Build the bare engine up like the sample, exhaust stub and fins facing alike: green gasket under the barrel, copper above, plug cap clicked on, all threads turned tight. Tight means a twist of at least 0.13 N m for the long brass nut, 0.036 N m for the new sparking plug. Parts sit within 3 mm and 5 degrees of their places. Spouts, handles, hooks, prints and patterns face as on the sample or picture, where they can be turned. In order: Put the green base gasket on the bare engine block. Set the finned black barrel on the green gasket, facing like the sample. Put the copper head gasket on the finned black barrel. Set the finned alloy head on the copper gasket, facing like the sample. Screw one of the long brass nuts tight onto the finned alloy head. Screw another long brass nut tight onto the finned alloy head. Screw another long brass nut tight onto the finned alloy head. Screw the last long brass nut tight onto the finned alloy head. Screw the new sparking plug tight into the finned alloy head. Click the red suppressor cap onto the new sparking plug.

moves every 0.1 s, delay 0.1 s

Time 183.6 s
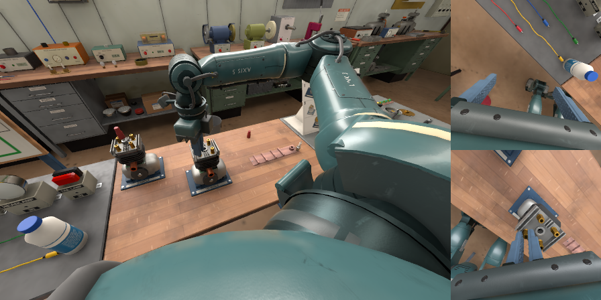C545 R481578330501600499533500594010e553519346 L366557238500600500563499578110e381522167 E460545

R500499500500557500500
R500499500500558500500e500496499
R500499500500558500500
R500499500500558499500e500494499
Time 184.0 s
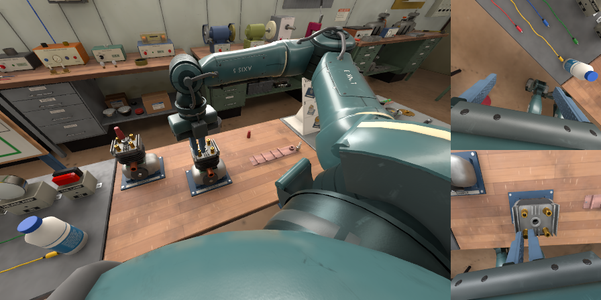C545 R481578331501600499591500541010e554518346 L366557238500600500563499578110e381522167 E460545

R500499500500558499500
R500499500500558499500
R500499500500559500500e500493498
R500499500500559500500
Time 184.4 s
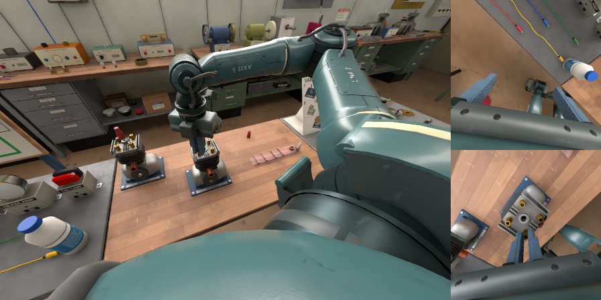C545 R481578331501600499592499460010e554516345 L366557238500600500563499578110e381522167 E460545

R500499500500558499500
R500499500500558499500
R500499500500557499500e499495499
R500499500500558500500
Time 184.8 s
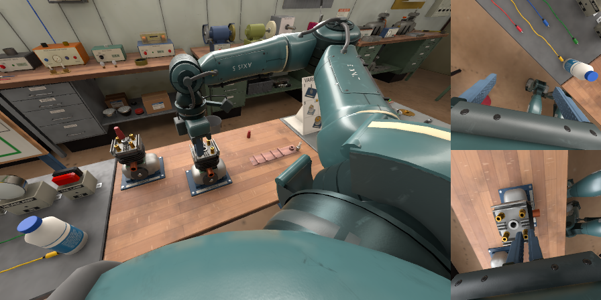C545 R481578330501600499532499405010e553514345 L366557238500600500563499578110e381522167 E460545

R500499500500558500500e499491497
R500499500500558499500
R500499500500559499500
R500499500500558499500
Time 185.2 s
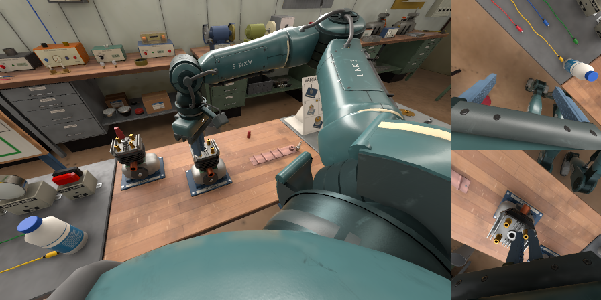C545 R481578330501600499452499412010e553511344 L366557238500600500563499578110e381522167 E460545

R500499500501558499500
R500499500501559499500e498492498
R500499500500558500500
R500499500500558500500
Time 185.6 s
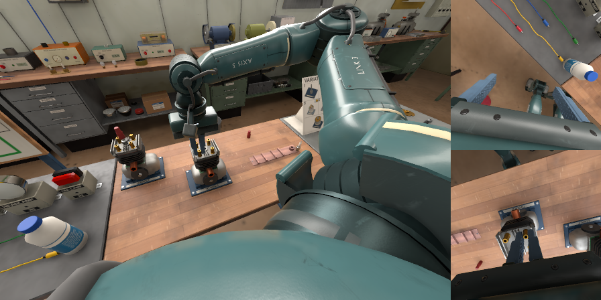C545 R481578330501600499403501478010e553510343 L366557238500600500563499578110e381522167 E460545

R500499500500558499500e498491497
R500499500500558499500
R500499500500558499500
R500499500500555499500
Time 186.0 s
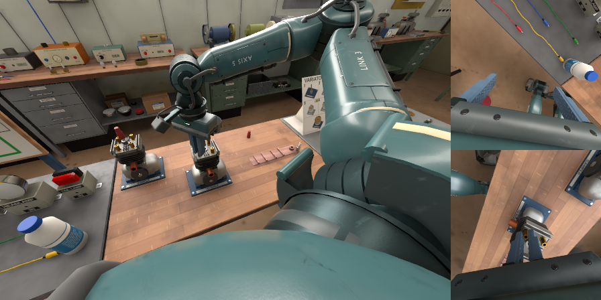C545 R481578330501600499418501557010e553506342 L366557238500600500563499578110e381522167 E460545

R500499500500540499500
R500499500500525500500
R500499500500516500500e499494498
R500500499500514499500e496487495
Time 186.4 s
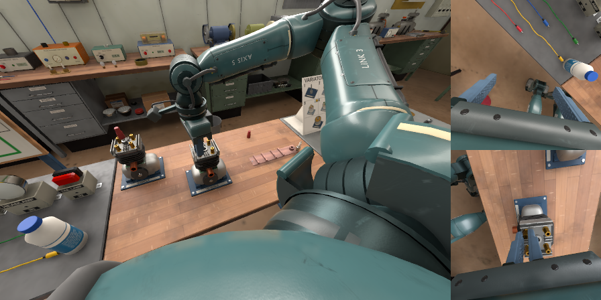C545 R481578330500600499457501590010e553505342 L366557238500600500563499578110e381522167 E460545

R500500498500513499500e489464484
R500500500500509500500e490462482
R500500500500504500500
hold
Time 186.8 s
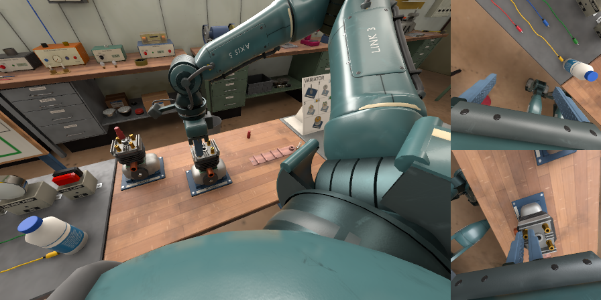C545 R481578331501600499472501596010e550494337 L366557238500600500563499578110e381522167 E460545

hold
R500500500500498500510
R500500500500495500500
R500500500500486500500
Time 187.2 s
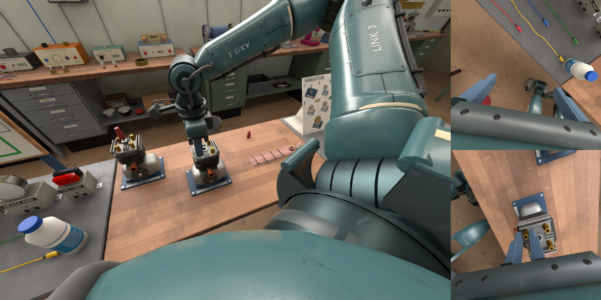C545 R481578330501600499470501596018e549493337 L366557238500600500563499578110e381522167 E460545

R500500500500475500500e504511506
R501500500500461500500
R500500500500451500500e507526512
R500500500500446500500
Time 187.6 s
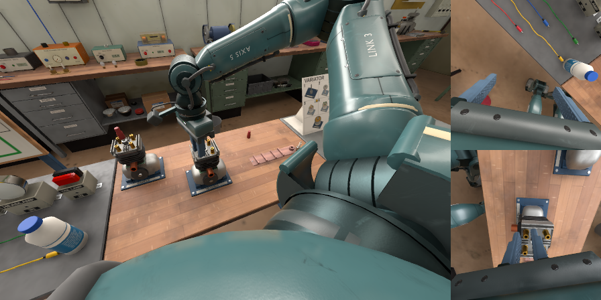C545 R481578330501600499433501575020e550497338 L366557238500600500563499578110e381522167 E460545

R500500501500444500500
R500499500500444501500
R500500500499444501500e502506502
R500501500500443500500
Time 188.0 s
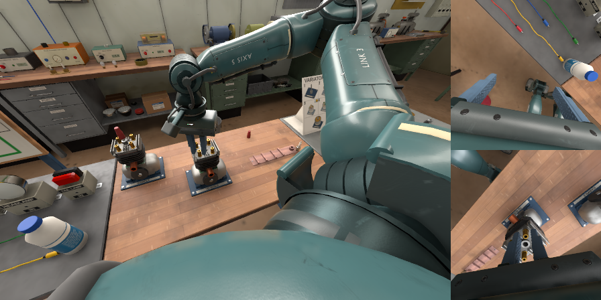C545 R481578330501600499400501504020e552505342 L366557238500600500563499578110e381522167 E460545

R500500500500443500500
R500500499500443500500
R500500500500444501500
R500500500500444501500e501505501
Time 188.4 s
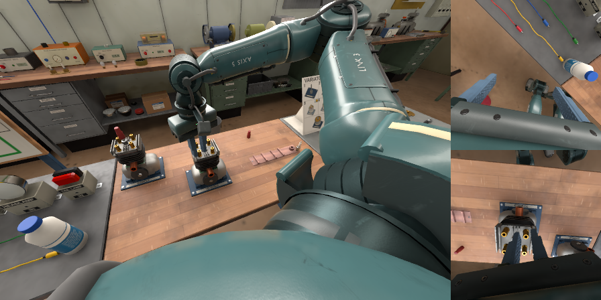C545 R481578330501600499429500430020e553508343 L366557238500600500563499578110e381522167 E460545

R500500500500444500500
R500500500500443500500
R500500500500443500500e500505502
R500500500500444500500
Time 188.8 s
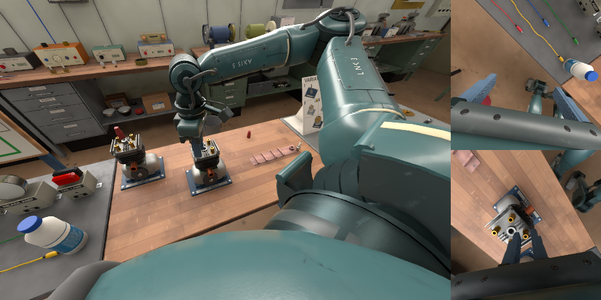C545 R481578330501600499501499400020e553510344 L366557238500600500563499578110e381522167 E460545

R500500500500444500500
R500501500499444500500e501504501
R500500500499444501500
R500499500500444501500
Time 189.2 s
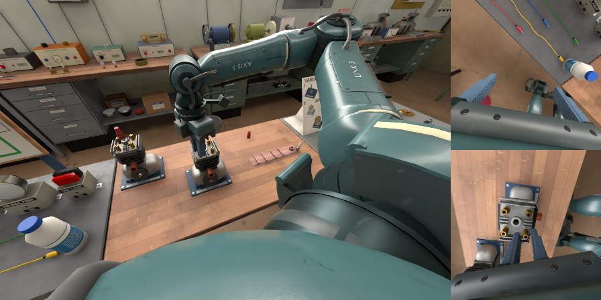C545 R481578330501600499573498431020e553512344 L366557238500600500563499578110e381522167 E460545

R500500500500443500500
R500501500500443500500e499503501
R499500500500443500500
R500500500500444500500
